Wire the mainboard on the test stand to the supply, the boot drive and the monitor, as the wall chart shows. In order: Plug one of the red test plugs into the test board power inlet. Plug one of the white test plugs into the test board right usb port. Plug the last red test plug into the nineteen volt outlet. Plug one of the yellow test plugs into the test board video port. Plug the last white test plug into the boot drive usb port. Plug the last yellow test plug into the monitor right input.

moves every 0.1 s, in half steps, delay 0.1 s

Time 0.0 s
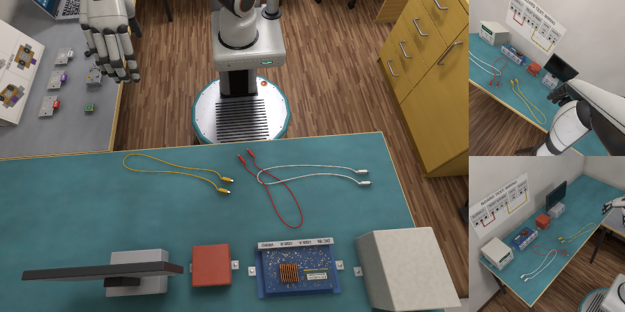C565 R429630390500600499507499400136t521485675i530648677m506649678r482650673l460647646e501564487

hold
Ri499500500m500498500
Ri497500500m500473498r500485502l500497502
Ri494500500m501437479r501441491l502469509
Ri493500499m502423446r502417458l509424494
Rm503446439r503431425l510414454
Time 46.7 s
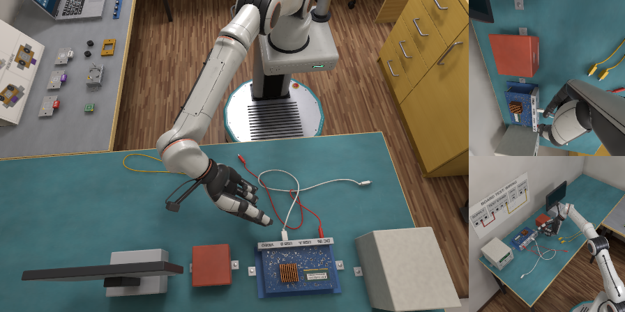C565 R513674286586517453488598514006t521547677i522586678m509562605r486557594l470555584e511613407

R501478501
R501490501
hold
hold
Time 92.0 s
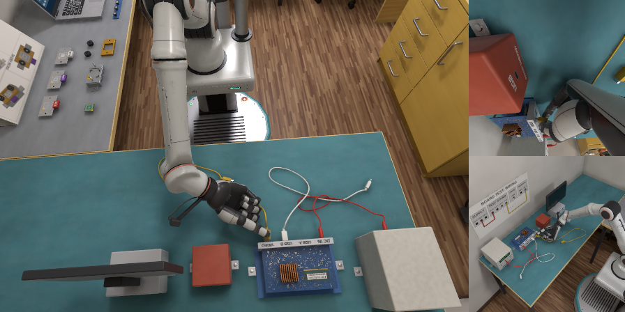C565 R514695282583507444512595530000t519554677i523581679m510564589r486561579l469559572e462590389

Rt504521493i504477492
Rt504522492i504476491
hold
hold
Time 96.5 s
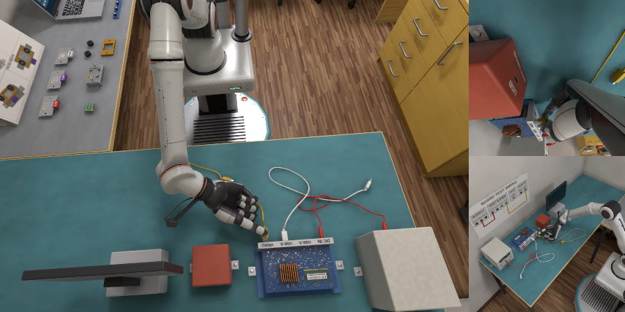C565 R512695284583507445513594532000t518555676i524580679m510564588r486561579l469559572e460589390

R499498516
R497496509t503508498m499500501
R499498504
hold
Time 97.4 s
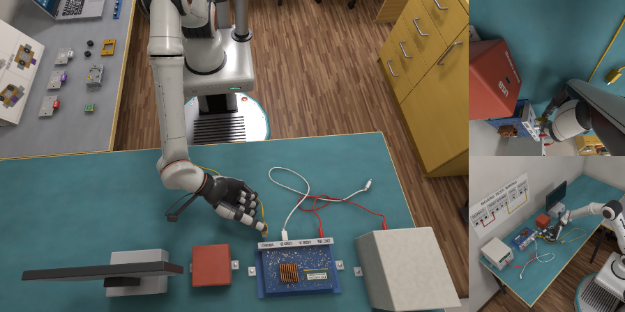C565 R512695286583507445514593533000t519554677i523581679m509564589r486561580l469559572e461589390

R507498490504500498500
R504498493t501509497
R498498493501500499500t503508498m500500501
R498498493
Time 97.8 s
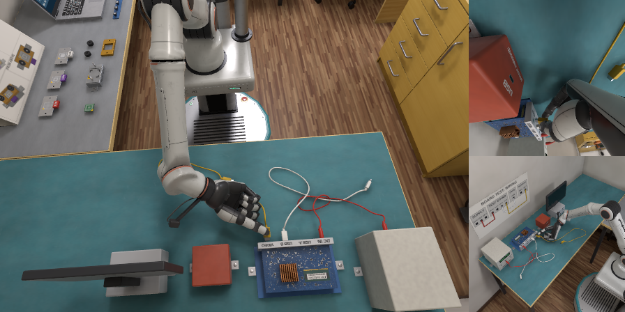C565 R513695283583508445515592536000t518554677i523581679m509564589r486561580l469560573e461591388

R498498493
R500498494
R500498494t503509498i501489497
Rt504511497i502488496
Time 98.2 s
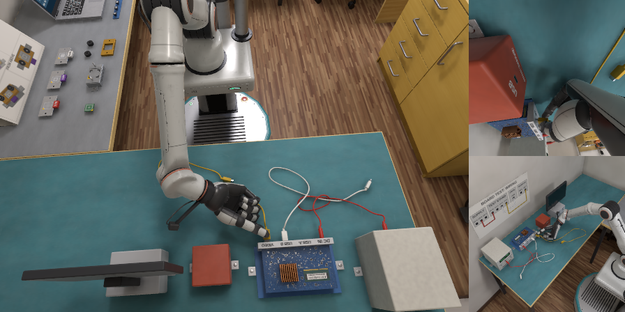C565 R513695282583508445515592537000t518553677i523580679m509564590r486561580l469560573e461591388

Rt504512496i502486495m500500499r500501499
Rt504514496i502484495
Rt505515495i503483494l500500499
R501498499t504517495i503482494
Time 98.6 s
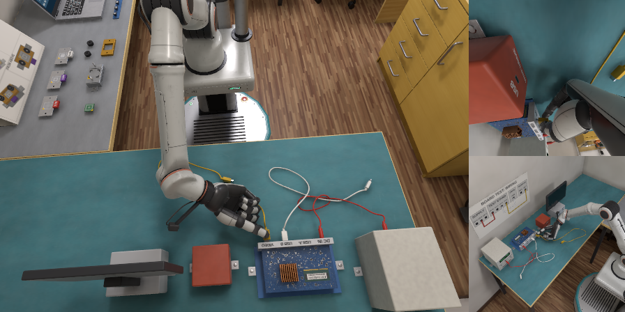C565 R513695282583508445515592537000t518554676i523580679m509564589r486561580l469560573e461592388

Rt505517495
hold
hold
R501498496t506524492i505474490l501500501
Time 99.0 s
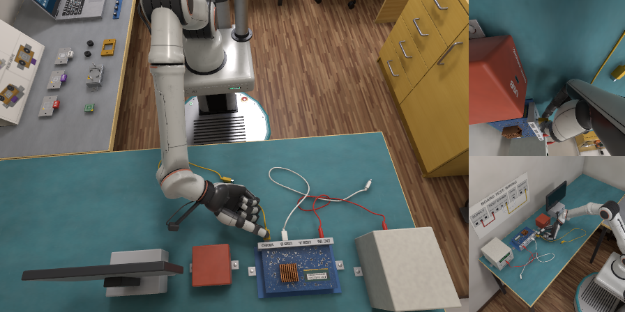C565 R513695282583508445515592537000t518554677i523580679m509564589r486561580l469559572e461592387

R501498493t506530488i506468486
R502498489t506530488
R502496486i504467485
R502494486
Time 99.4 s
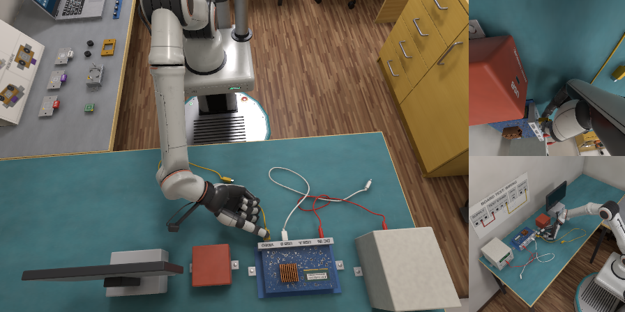C565 R513696281583508445515592537000t516556676i523580679m509564589r486561580l469560573e461592387

R505494483
R505494483
R504492481
R505494483
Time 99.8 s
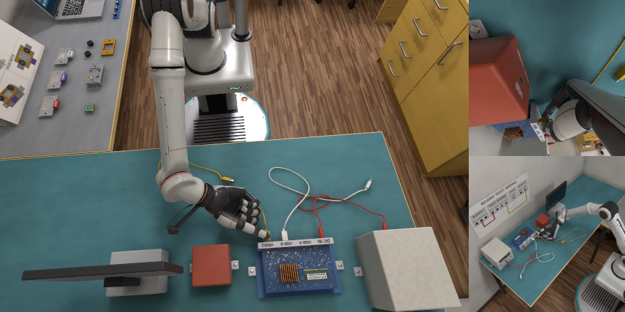C565 R513696280583509445515592537000t515557675i523581679m509564589r486561580l469560573e461593386

R505492483
R505492483
R505492483
hold
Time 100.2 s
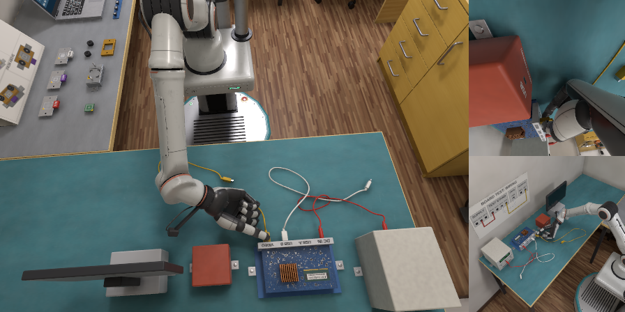C565 R513696279583509446515591538000t514558675i523581679m509564589r486561580l469560573e461594385

hold
R507494484
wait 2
R504494493
R501494501
R500494506
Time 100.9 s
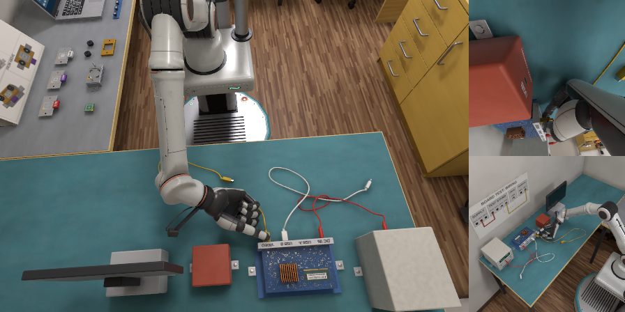C565 R513696279583508445515592537000t514558675i523581679m509564589r486561580l469560573e461593386

R499494507
R499494507
hold
hold
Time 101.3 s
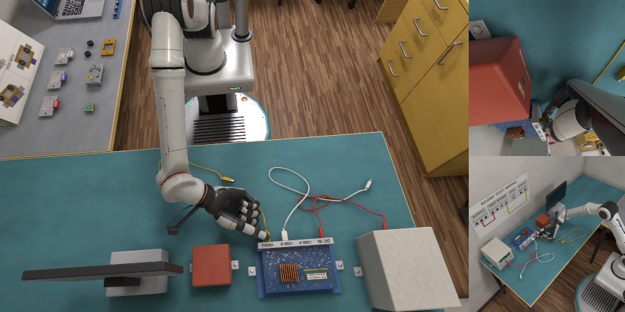C565 R513696280583508445515592537000t515557675i524581679m509564589r486561580l469560573e461593386

Rt504514495i502483494
R497496503t499500500i500499500
R499496501t500499500i500501500
Rt500499500i500501500
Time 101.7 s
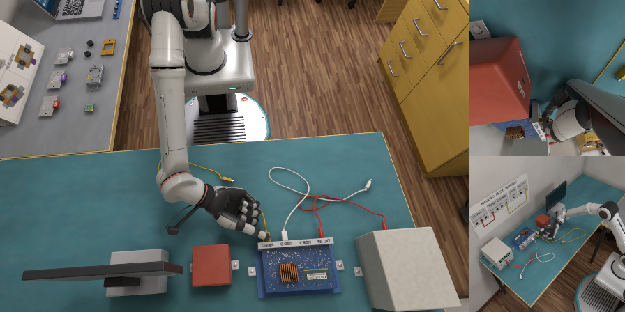C565 R513696280583508445515592537000t514556675i523582680m509564589r486561580l469560573e461593386

Rt501498499i500501499
R499498504499500501500t501497500i500502499
R493496507499500507500t503492501i499506499m500497504r500497504l501498503
R483492512499500513500t504493501i498506498m500499505r500498504l500498504
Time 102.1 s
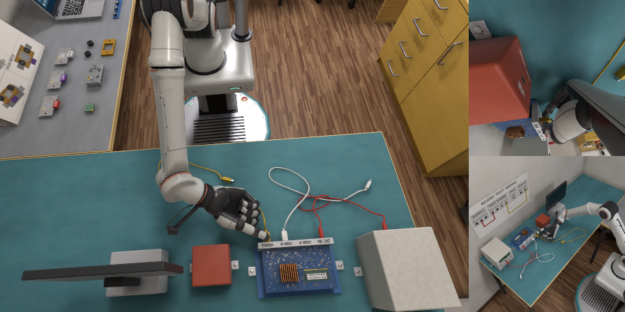C565 R513696280583509445514592536000t515553675i523585679m509564589r486561580l469559573e461592387

R471488519499500516500t504494501i498503499m500499511r500497509l501497508
R461482527499500516500t503497501i499499500m500501507
R460478528t502499500m500500504r500500505l500500504
R467476524m500500503r500500503l500500502
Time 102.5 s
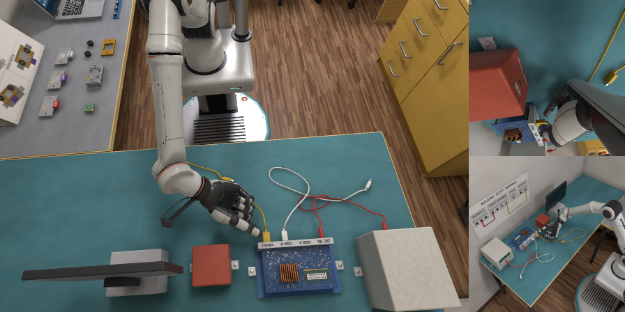C565 R506693284582517445505593535008t520546677i522589678m509562599r486558589l470556581e459586394

R478482515t501500500m500500503r500500503l500500503
R490490507m500500503
Rm500500503r500499502
Rm500500503
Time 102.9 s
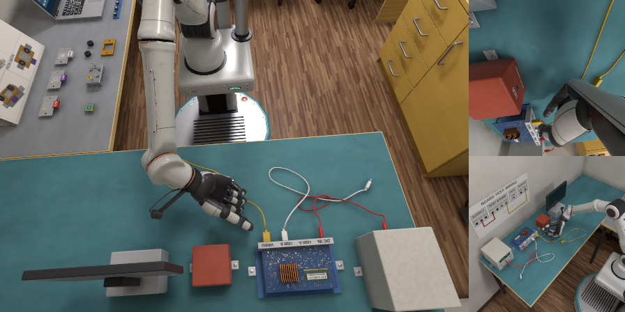C565 R502690287582517445504593536007t521546676i522588678m509562602r486558592l469556584e458584396

Rl501499501
hold
hold
R503490503496494502500t501502499i501497499
R506480503489488503500t501506498i501493498m500500498r500501498l500501498
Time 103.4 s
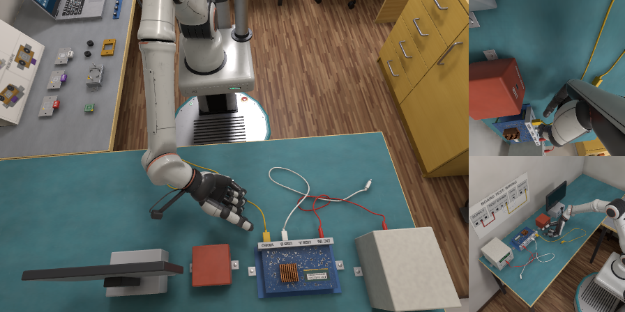C565 R502690287582517445504594535007t521546677i522588678m509562605r486557594l470555585e458584396

R511472502482480505500t500502500i500498500m499500500r499500500l500500499
R519472504476476505500t500504499i500496499m500500499r500500498l500500498
R524474503475474506500t501508498i501492498m500500495r500500496l501501496
R528476505475472506500t500497501i500502501m500500501r500500501l500500501
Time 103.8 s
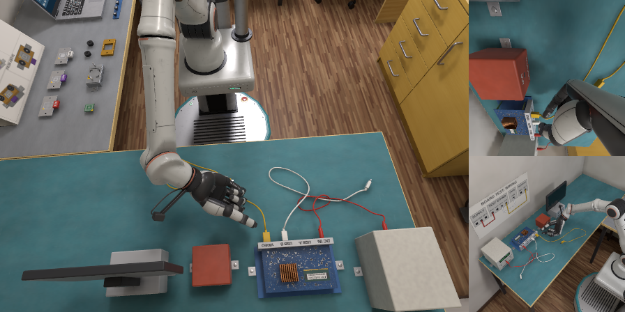C565 R505686288588514454497597524002t521550676i522584677m509562604r486557593l470555584e459583397

R531480505475472506500i499506502
R534484505475474506500m500500503l500500503
R536486506473474505500m500500501l501500501
R537488507473472505500m500500501
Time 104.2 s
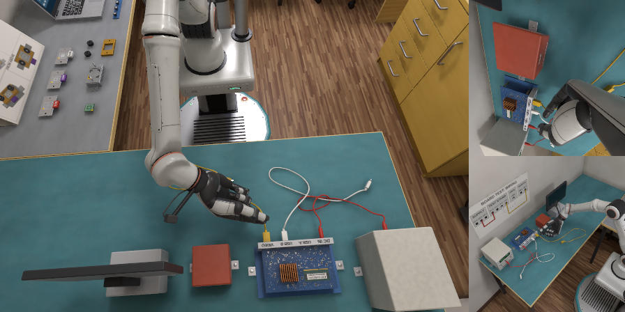C565 R513681289596511473488599500005t521547677i522585678m509562605r486557593l469556584e461583396

R540490507475472506500
R543492507475474506500
R543492507476474505500
R540494507476474505500
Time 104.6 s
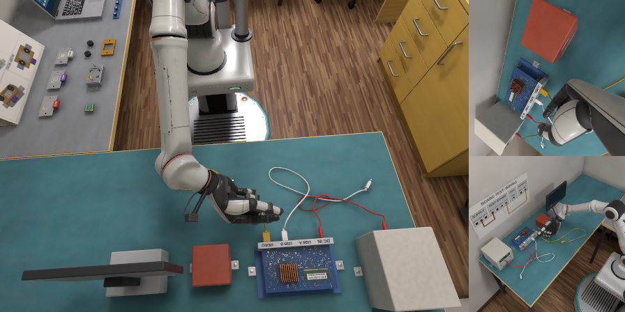C565 R523679292599512492486597478006t521547677i522586678m509562606r486557594l470555585e464584395

R543494507473474505500
R544494508473474505500
R544494508476474505500
R546496510476474505500
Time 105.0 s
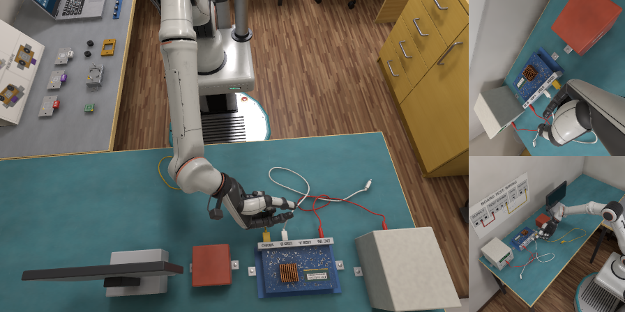C565 R532679294598517510489590457006t521547677i522586678m509562606r486557594l470555585e467586393

R546496510475474504500
R546494510475472504500
R544494508475474504500
R546496510473474505500
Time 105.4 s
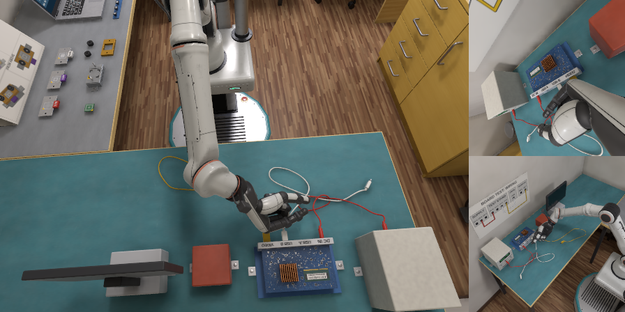C565 R541679297594522525496581441006t521547677i522586678m509562606r486557594l470555585e470587392

R547498511473474505500
R544496511475474504500
R544496511475474504500
R544496511473474502500
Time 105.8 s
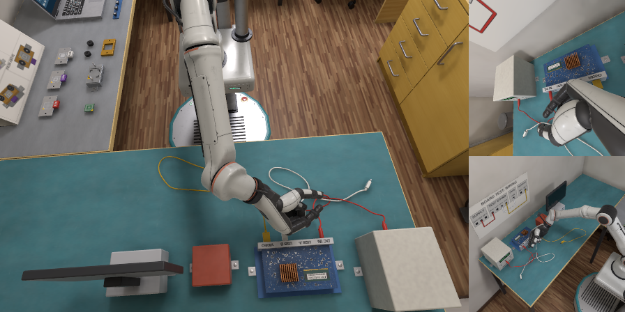C565 R552679300586533539509566425006t521547677i522586678m509562606r486557594l470555585e476590390

R546498513475474501500
R546498513476474502500
R544496514475474504500
R544496514473474502500
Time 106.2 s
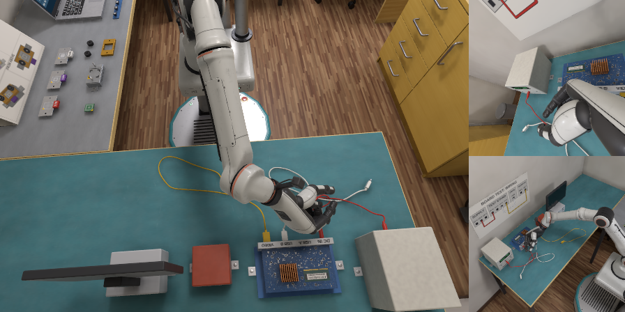C565 R562679303575544549524551417006t521547677i522586678m509562606r486557594l470555585e480592389

R544498514473474502500
R541500514476474502500
R543498516475474501500
R543500516473474502500
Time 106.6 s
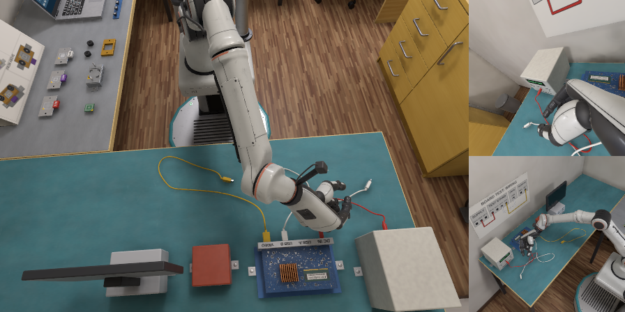C565 R571680306563556554541535416006t521547677i522586678m509562606r486557594l470555585e485594388

R542500517473474502500
R540500516475474501500
R542502517475474501500
R542506517475474501500
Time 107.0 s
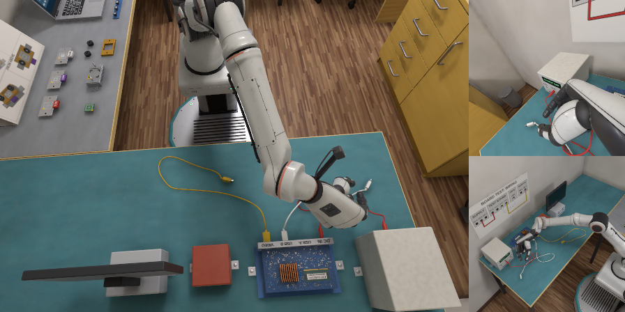C565 R580681309551567553557519420006t521547677i522586678m509562606r486557594l470555585e490597388

R543510518475472501500
R540512518475474501500
R537522519475476501500
R535532519477478501500
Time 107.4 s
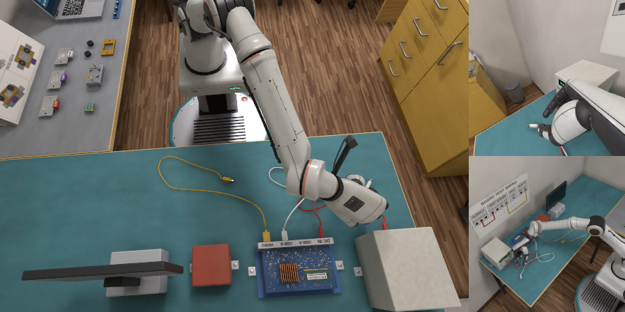C565 R589685312540578548573505431006t521547677i522586678m509562606r486557594l470555585e495600388

R522542515487486499500
R507544510
R500530506
R499512504
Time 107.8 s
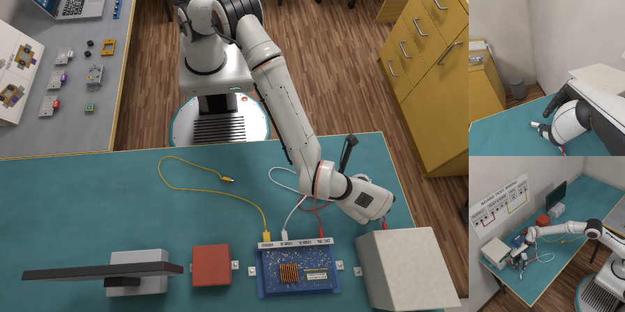C565 R593695315535582545579500438006t521547677i522586678m509562606r486557594l470555585e498604386

hold
hold
R497498500
hold
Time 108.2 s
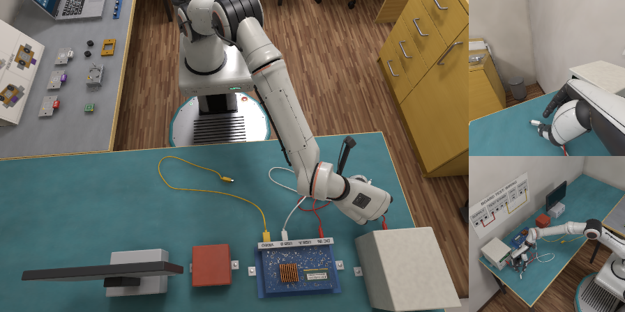C565 R593695315536582545578500438006t521547677i522586678m509562606r486557594l470555585e498604386

R499498501
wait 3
R497496503
R496496502
hold
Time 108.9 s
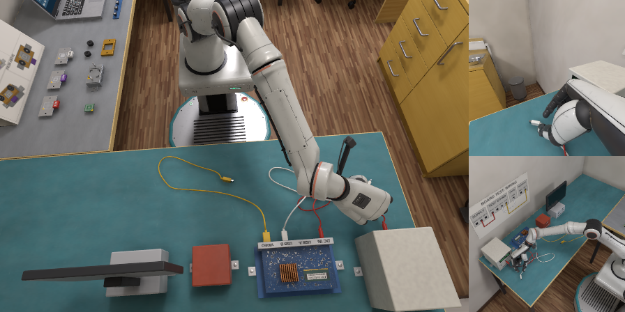C565 R593695315536582545578500438006t521547677i522586678m509562606r486557594l470555585e498604386

hold
hold
R519512518500490500500
R535526530500484500500
R529532525500488500500
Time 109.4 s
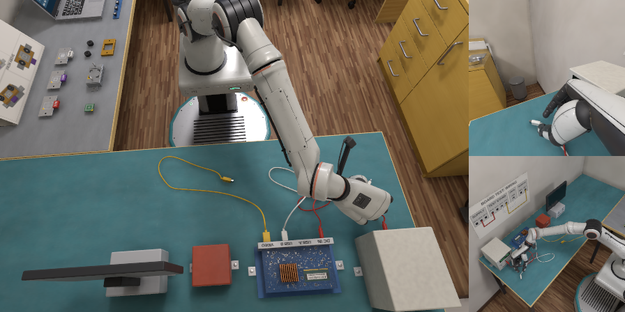C565 R596697317533582546581500441006t521547677i522586678m509562606r486557594l470555585e500607385

R509526508
R499522504
R497516503
R499512501500500500500
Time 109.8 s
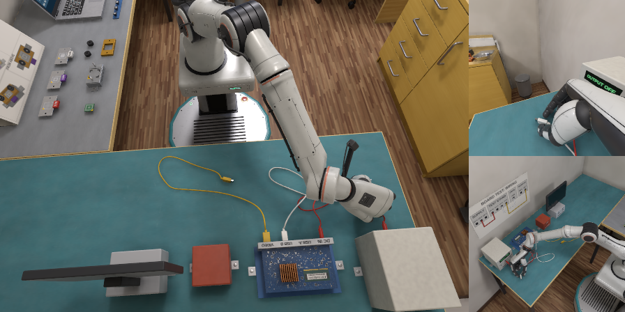C565 R598704319532582548583500444006t521547677i522586678m509562606r486557594l470555585e502610384

R499508501
R497510503
Rt499501500
Rt498501500
hold
